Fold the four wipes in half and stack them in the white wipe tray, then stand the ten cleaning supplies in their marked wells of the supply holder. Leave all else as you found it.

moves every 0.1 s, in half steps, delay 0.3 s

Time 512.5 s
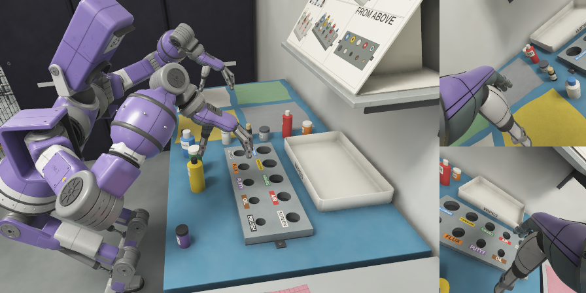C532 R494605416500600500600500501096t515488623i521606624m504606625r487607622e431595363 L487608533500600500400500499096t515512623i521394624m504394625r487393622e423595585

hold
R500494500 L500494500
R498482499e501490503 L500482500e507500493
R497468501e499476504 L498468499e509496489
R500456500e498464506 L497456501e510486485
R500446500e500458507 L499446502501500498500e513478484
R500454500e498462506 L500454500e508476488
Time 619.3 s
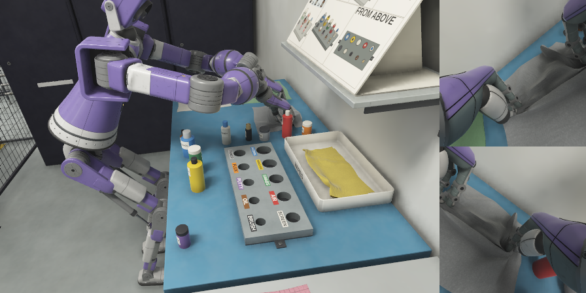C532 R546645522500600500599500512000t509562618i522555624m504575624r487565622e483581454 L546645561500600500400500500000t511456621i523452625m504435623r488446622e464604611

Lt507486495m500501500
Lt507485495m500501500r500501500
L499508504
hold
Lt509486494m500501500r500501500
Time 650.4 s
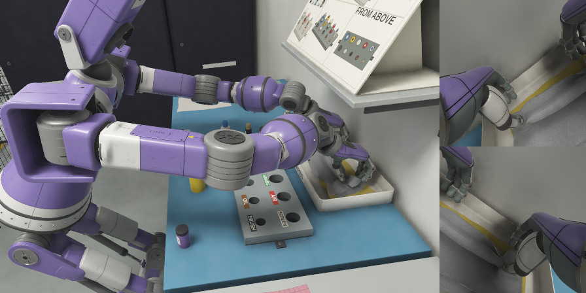C532 R581639428516599502598484513033t515523625i521571625m504570626r487571622e497581371 L581639468516599500401516500034t515478624i521429625m504429626r488428622e480596499

R494482498502500497500 L494482501499500497500
R493482500502500497500 L493482500501500496500
R493482500 L491484499
R494486498499500497500 L494488498
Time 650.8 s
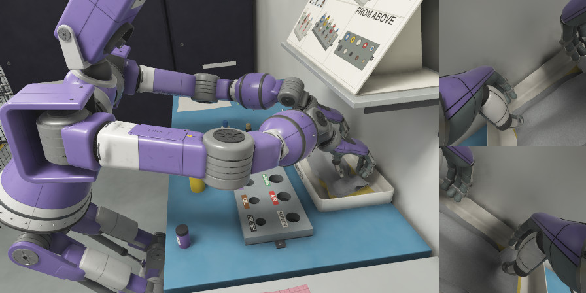C532 R581636427518598502597482513033t515523624i521571625m504570626r487571622e497579369 L580635467518598500402518500034t515478624i521429625m504429626r488428622e480595501

R496492499 L497492501
hold
hold
R500500500
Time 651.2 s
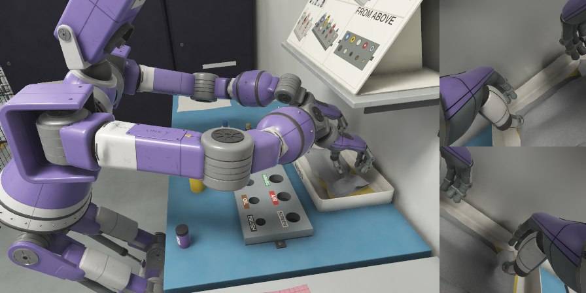C532 R579632427521598503597479513033t515523624i521571625m504570626r487571622e496578366 L579631467520598500402520499034t515478624i521429625m504429626r488428622e479596504

hold
Rt500498500i500502500m500503500r500502500 L498498499499500497500t500502500i500498501m500497500r500497500
R493498500t500492500i500508500m500508500r500508500 L491496499t500508500i500492501m500491500r500492500
R481494500t500488500i500512500m500512500r500512500 L484494499t500511500i500489500m500488500r500489500
R466488497501500498500 L469488496501502498500
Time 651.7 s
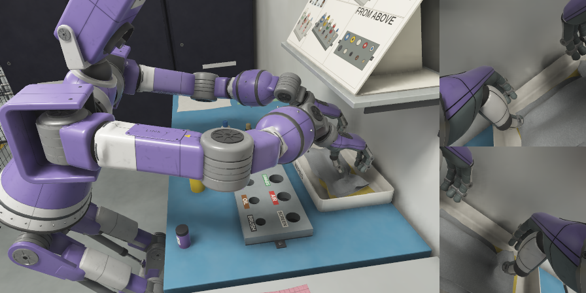C532 R579631427521598503597479513033t515523624i521571625m504570626r487571622e496577366 L578631467520598500402520500034t515478624i521429625m504429626r488428622e479595504

R455482496i500505500 L456484495499502497500
R444476494 L444476494499500497500
R440470494 L438472495t500501500e478502541
R440466494500500500500 L437468494e481496540
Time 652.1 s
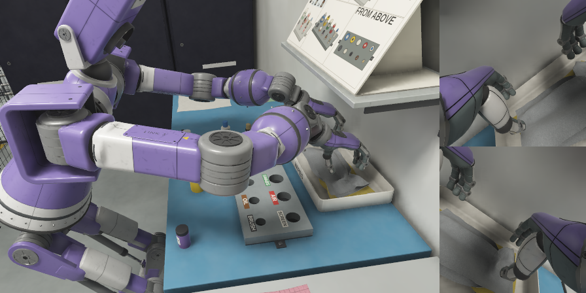C532 R574630427521598503597478513056t515512625i521582625m504582626r487583622e496577363 L574629467522598500402522500055t515488625i521418625m504418626r488418622e477597507

R444464494e489474469 L440466494
R447464494499502504500 L440464496499498504500
R451460491498502511500 L442460497501496510500
R453458488498502518500 L444458501499494516500
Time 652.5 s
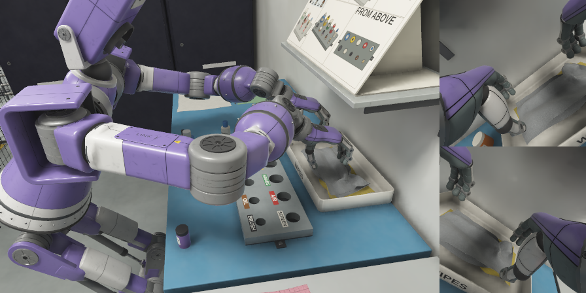C532 R561623426522597503597478513057t515511624i521583625m504583626r487584622e493574354 L561622466524597500403524500057t515489624i521417625m504417626r488417622e472598516

R458454487498502521500 L447456503498492521500
R464456486497502522500 L452458504499490523500
R472462488497502522500 L461464505499490523500
R482472491497502515500 L473474504500492519500
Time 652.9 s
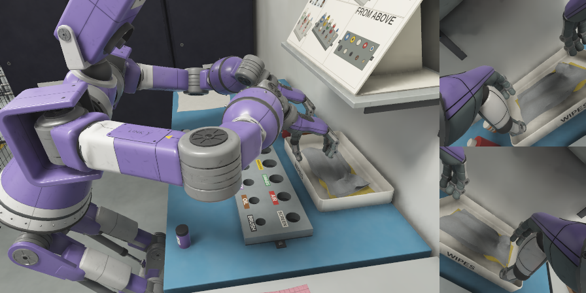C532 R551615423514599502598486512057t515511624i521583625m504583626r487584622e491568349 L548614465516599500401516496057t515489624i521417625m504417626r488417622e471596520

R490482493498500511500 L484482502499496512500
L493492500
R500498500 L497498501501500503500
hold
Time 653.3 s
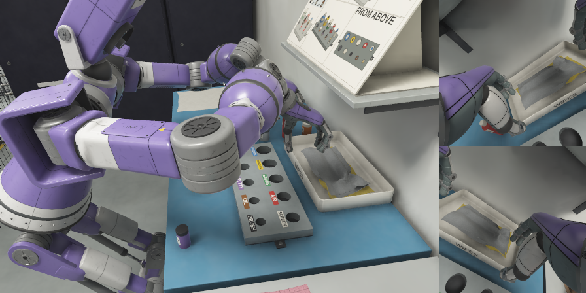C532 R545608421502600500599498510057t515511624i521583625m504583626r487584622e490562348 L540607466502600500401502490057t515489624i521417625m504417626r488417622e473591520

R500500500
hold
B500501500
B500503500
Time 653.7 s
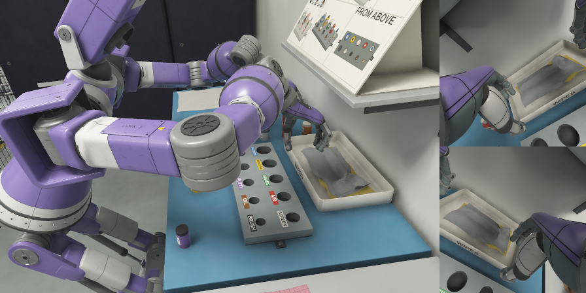C532 R544607421500600500599500511057t515511624i521583625m504583626r487584622e490561348 L539607466500600500400500490057t515489624i521417625m504417626r488417622e473590519

B500505500
B500508500
B500510500
B500511500
B500513500
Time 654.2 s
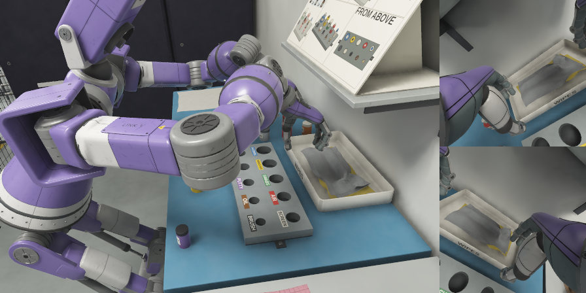C532 R544607422500600500599500511057t515511624i521583625m504583626r487584622e490561349 L539607468500600500400500490057t515489624i521417625m504417626r488417622e473590520

B500515500
B499517500
B499519500
B500522500
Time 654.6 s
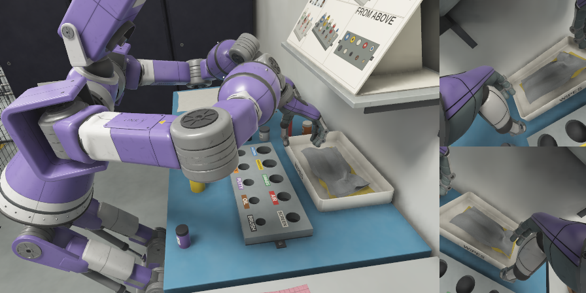C532 R544607427500600500599500511057t515511624i521583625m504583626r487584622e489561354 L539607473500600500400500490057t515489624i521417625m504417626r488417622e473590525

B500523500
B500524500
B500527499
B499528499
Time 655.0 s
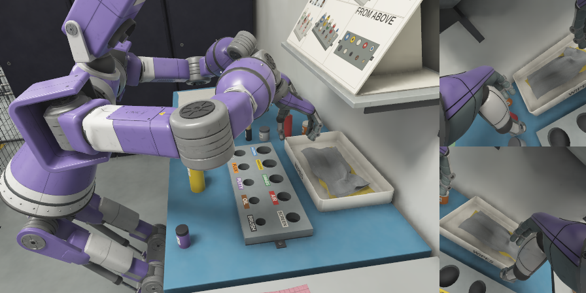C532 R543607436500600500599500511057t515511624i521583625m504583626r487584622e488561362 L538607481501600500400501490057t515489624i521417625m504417626r488417622e472590533

B499530500
B500531500
B500533500
L502500501 B499534500
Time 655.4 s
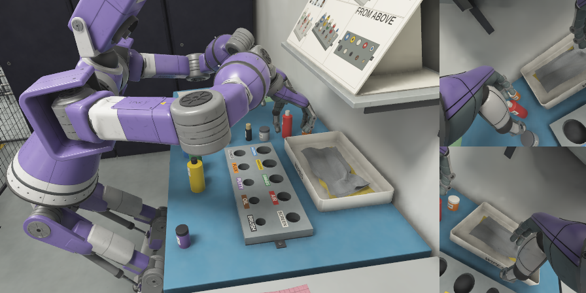C532 R541607447500600500599500511057t515511624i521583625m504583626r487584622e487561372 L536607492500600500400500490057t515489624i521417625m504417626r488417622e470590544

B499535500
B500536500
B500537500
B499538500
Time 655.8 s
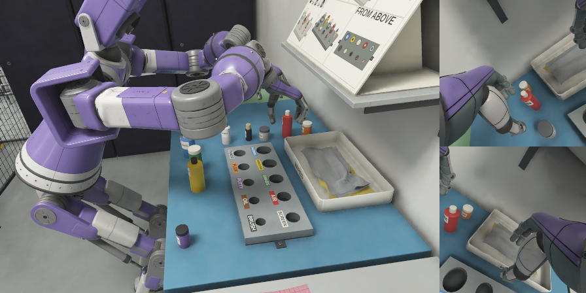C532 R540607461500600500599500511057t515511624i521583625m504583626r487584622e485561386 L535607507500600500400500490057t515489624i521417625m504417626r488417622e469590558

B499539499
B499540499
B500540500
B500540500
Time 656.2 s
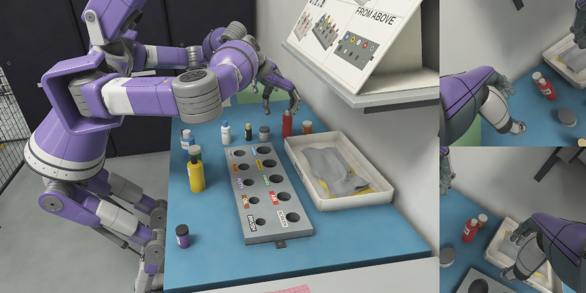C532 R538607477500600500599500511057t515511624i521583625m504583626r487584622e483561402 L533607522500600500400500490057t515489624i521417625m504417626r488417622e467590573

B500542500
B499541500
B499542500
B499541500
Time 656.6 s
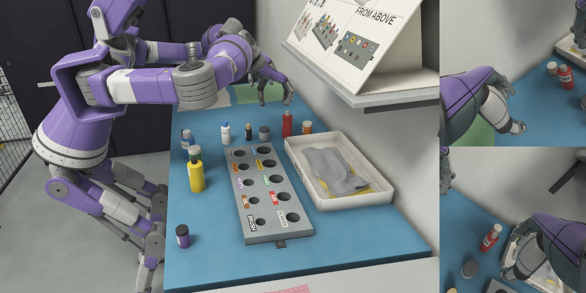C532 R536607493500600500599500510057t515511624i521583625m504583626r487584622e481561418 L531607539500600500400500490057t515489624i521417625m504417626r488417622e465590590

B500541499
B500542499
B499541500
B499541500
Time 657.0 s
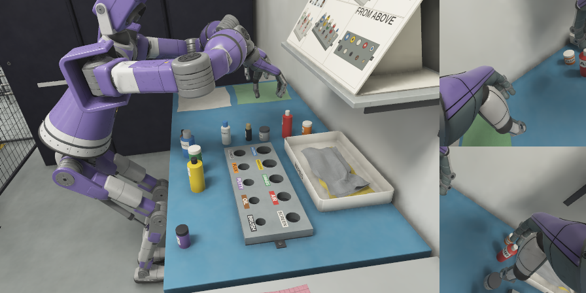C532 R533607509500600500599500511057t515511624i521583625m504583626r487584622e479561436 L529607554501600500400500490057t515489624i521417625m504417626r488417622e463590607

B499540500
B500540500
B500540500
B499539500
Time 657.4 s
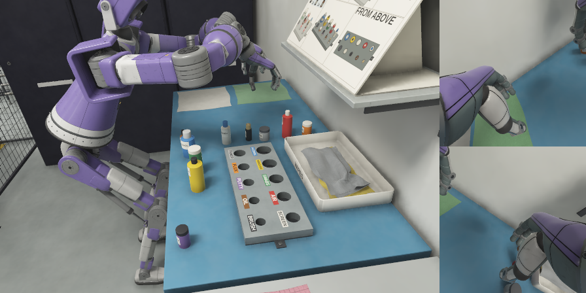C532 R531607528500600500599500510057t515511624i521583625m504583626r487584622e477561454 L526607574501600500400501491057t515489624i521417625m504417626r488417622e461590625

B499537500
B499536499
B500535499
B500535500
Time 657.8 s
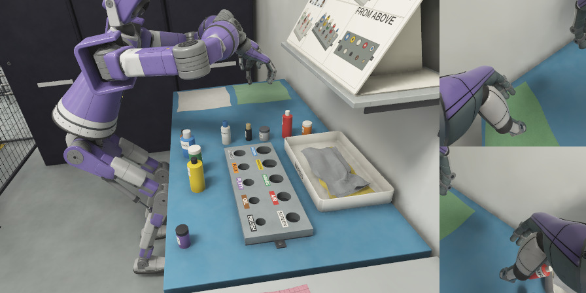C532 R529607545500600500599500510057t515511624i521583625m504583626r487584622e475561470 L525607591500600500400500490057t515489624i521417625m504417626r488417622e459590642

B500534500
B499532500
B499530500
B499529500
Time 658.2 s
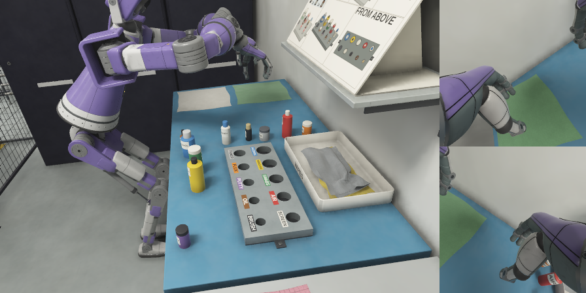C532 R528607560500600500599500510057t515511624i521583625m504583626r487584622e473561485 L523607605500600500400500491057t515489624i521417625m504417626r488417622e457590657

B500527500
B500525500
B500524500
B500522499
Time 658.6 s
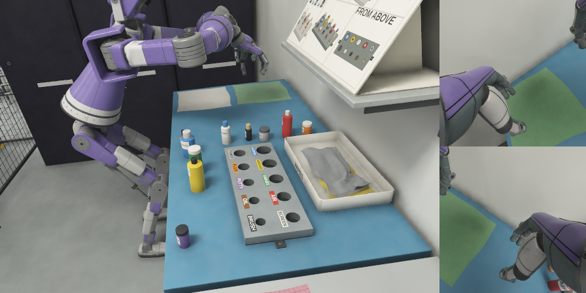C532 R526607572500600500599500510057t515511624i521583625m504583626r487584622e471561498 L521607618501600500400500491057t515489624i521417625m504417626r488417622e455590670

B500521499
B500519500
B499517500
B499514500
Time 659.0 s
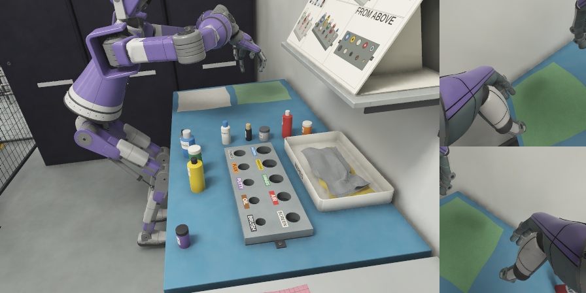C532 R525607582500600500599500510057t515511624i521583625m504583626r487584622e470561508 L520607628501600500400500491057t515489624i521417625m504417626r488417622e454590680

B500512500
B500510500
B500509500
B500506500
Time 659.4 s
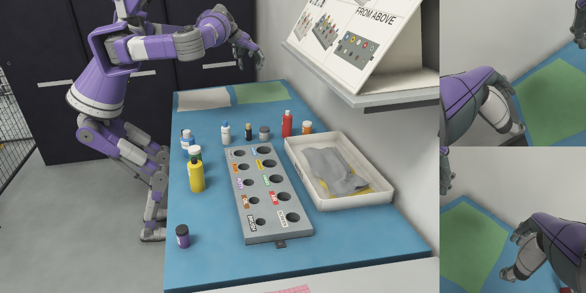C532 R524607589500600500599500510057t515511624i521583625m504583626r487584622e469561515 L519607634501600500400501491057t515489624i521417625m504417626r488417622e454590687

B500504500
hold
hold
R506504499 L506504499t500501500i500499500m500499500r500499500
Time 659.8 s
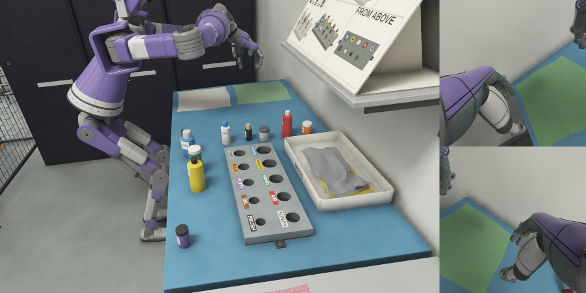C532 R523607592500600500599500510057t515511624i521583625m504583626r487584622e469561519 L519607638501600500400500491057t515489624i521417625m504417626r488417622e453590691

R511512498t500498500i500503500m500503500r500502500 L513512499t500503500i500497500m500498500r500497500
R520524499500502500500 L523524501500502500500
R530534498r500502500 L533534500t500502500m500498500
R537544498500502500500 L540544500500502500500
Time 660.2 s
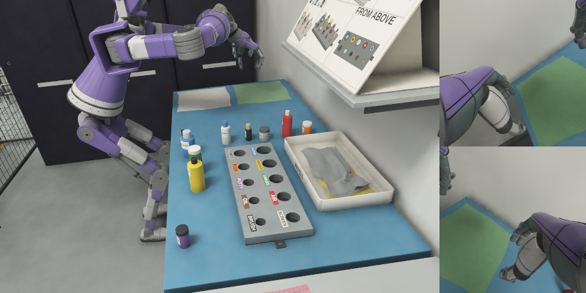C532 R524607592500600500599500510057t515511624i521583625m504583626r487584622e469562520 L520607638500600500400500491058t515490625i521417625m504417626r488417622e453590691

R537550495500504500500 L540550500500502500500
R534554496 L538556501
R530556498501502498500 L533556500
R524556499 L526556500501502498500
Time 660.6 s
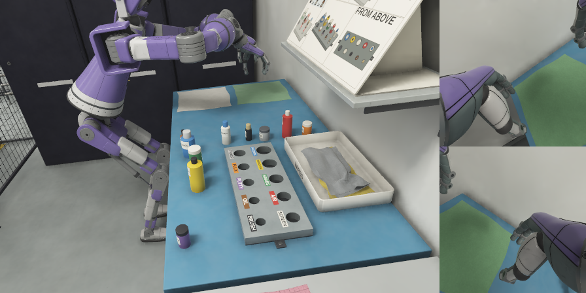C532 R530614591500600500600500509062t515509625i521586625m504586626r487586622e470565522 L526614638500600500400500492062t515492625i521415625m504415626r488414622e454592689

R520558499 L521558502
R516560501 L516560501
R512560501 L512560501e493518496
R507556500 L507558500
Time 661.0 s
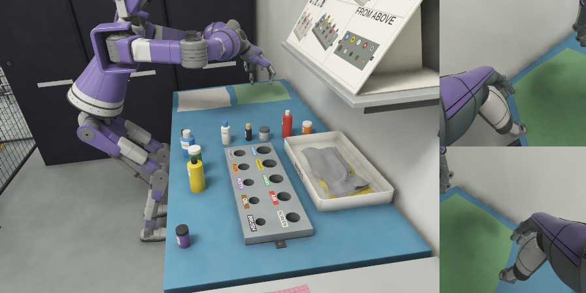C532 R537627591500600500600500507062t515509625i521586625m504586626r487586622e471571525 L533627638500600501400500493063t515492625i521415625m504414626r488414622e454597685

R504550501 L504550501
R502536501 L503534499
R500522500 L502522501
R500510500 L500510500
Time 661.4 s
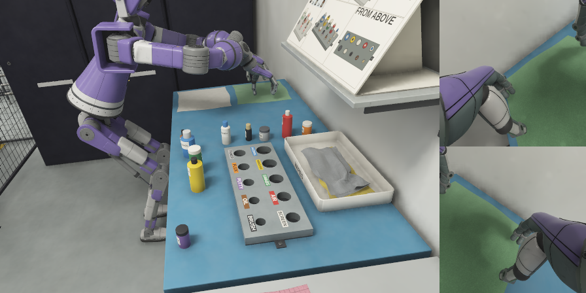C532 R539639591500600500600500507062t515509625i521586625m504586626r487586622e472577527 L536640638500600501400500493063t515492625i521415625m504414626r488414622e453601684

hold
hold
hold
R501502498 L500502500
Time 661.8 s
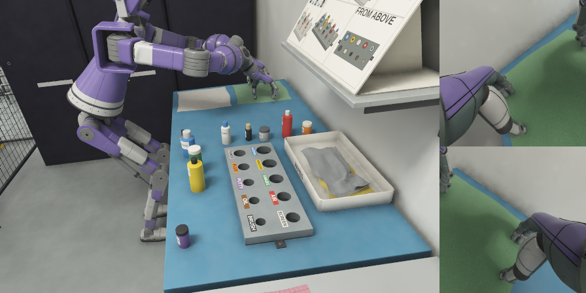C532 R539644591500600500600500507062t515509625i521586625m504586626r487586622e472580528 L536644638500600501400500493063t515492625i521415625m504414626r488414622e452603683

R501504498 L499504502
R500506500 L499508502
R500508500 L500508500
R500508500 L500508500
R500508500 L500506500
R500508500 L500508500
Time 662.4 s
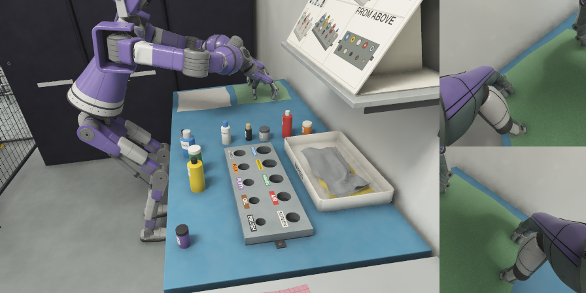C532 R539644591500600500600500507062t515509625i521586625m504586626r487586622e472581528 L536644638500600501400501493063t515492625i521415625m504414626r488414622e452604683

R500508500 L500510500499500502500
Rt501499500
R500510500
hold
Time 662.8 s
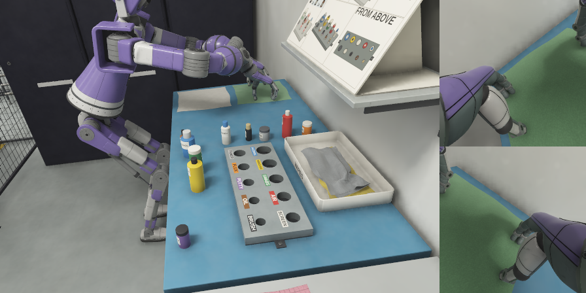C532 R539645591501600500600499507062t515509624i521586625m504585625r487586622e472581528 L536645638501600500400501493063t515492624i521415625m504415625r488414622e452604683

hold
Lm501500500
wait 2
R498508499t501506500i500495500m500495500r500495500 L498508499t500494500i500506500m500505500r500506500
Rt500511500i500489500m500489500r500489500 Lt500489500i500512500m500511500r500511500
Rt500512500i500488500m500488500r500488500 Lt500488500i500512500m500512500r500512500
Rt500512500i500490500m500501500r500495500 Li500505500m500512500r500505500
Rt500499500r500495500 Lt501502500i500505500m500505500r500505500
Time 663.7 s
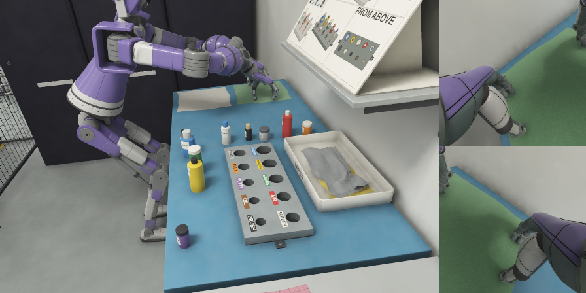C532 R539645591501600500600499507062t515508624i521585625m504585625r487585622e472581528 L536645638500600500400500493062t515492624i521415625m504415625r488415622e452604683

Rt501507499i500496499m500497499r500496500 Lt501501500i500501500
Rt501516497i500493498m500491499 L503510502t501491499i499506499m500502499r500506500
Rt502525495i499490497m500488498 Lt502481497i499510498m500504499
Rt502524496i500490498m500490499r500497500 Lt502474495i499513497m500506498
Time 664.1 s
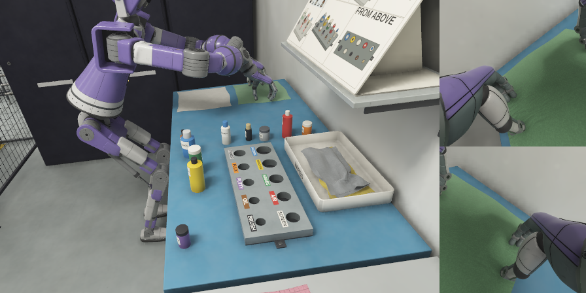C532 R539645591500600500600500507048t514514625i521572626m504581625r487575622e472581528 L536645638500600500400500493047t514488625i521425625m504426625r488426622e452604683

Rt501517496i500491498m500491499r500495500 L502508501t502474496i500512498m500506499r500503500
R501506503i500493499m500492499r500493500 Lt502479496i500509498m500506499r500505500
R499508502t498485504i500511503m500500502r500503500 Lt501491498m500506500r500506500
R500500500500500500500 L500500500t500500501i500502501m500506501r500507500
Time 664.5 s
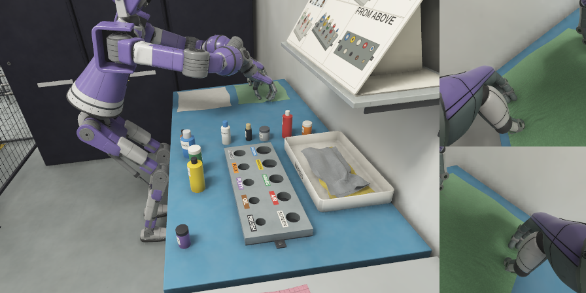C532 R539645591500600500600500507019t516533621i520562623m504572624r487570622e472581528 L536645638500600500400500493032t515480623i521435624m504430624r488431622e452604683

Rt499485504 Li500501501r500506500
Rt500492502i500507501m501503502 Lt499501501i500502501m500505500r500505500
Rt500494501 Lt500497500i500504500m500505500r500505500
Rt500494501m500504501 Lt500496499i500505499m500505499r500504500
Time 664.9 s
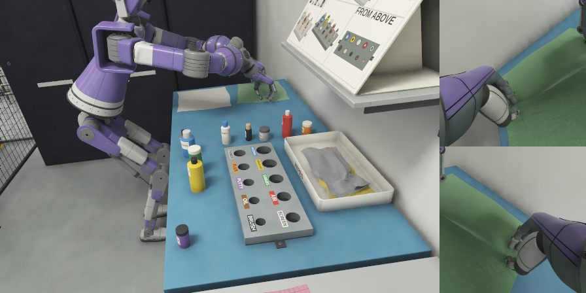C532 R540645591501600500600499507023t515529623i521565624m504569625r487569622e472581529 L536645638500600500400500493006t517461620i521444622m504436624r488437622e452604683

Rt500494501m500504501 Lm500505499r500504500
Rt500494501i500499500 Lt499501501i500502500m500503500r500503500
Lt499504502i500500501
Rt500496501m500501501r500498500 Lt499505502r500502500
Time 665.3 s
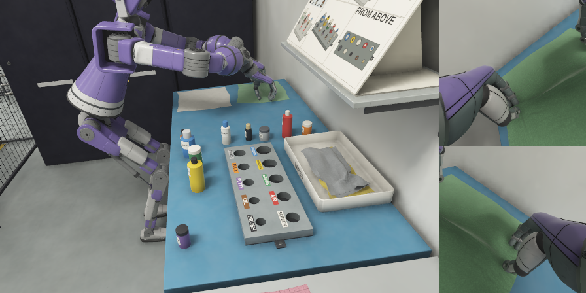C532 R540645591501600500600499507031t515525624i521572625m504569625r487572622e472581528 L536645638500600500400500493003t516461621i521446623m504441624r488444622e452604683

Rt500504500i500495500m500495500r500494500 Lt500496499i500503499m500502500r500502500
L500504500t501487496i500508498m500505499r500502500
R497508501t500505500i500495500m500494500r500494500 L500506500t502483494i499510497m500506499r500502500
Rt500506500i500495500m500494499r500494500 L500506500r500502500
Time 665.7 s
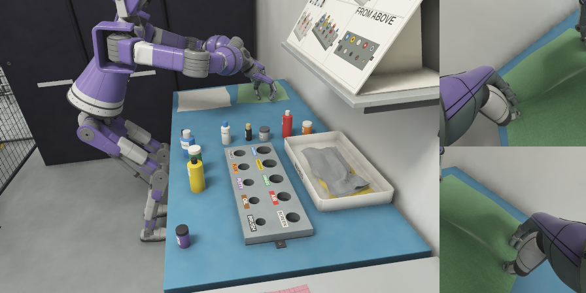C532 R540645591501600500600499507032t515524624i521571625m504571626r487571622e472581529 L536645638500600500400500493004t515464623i521447624m504444624r488447622e452604683

R500508500i500495500m500494499r500494500 L500508500t502484494i499511496m500504499r500503500
Rt500506499i500495500m500493499r500494500 Lt502483494m500504499
Rt500501499i500494500m500495500r500494500 Li500512496r500502500
Ri500494500m500495500r500494500 Lt502482493i499513495m501504498r500502500
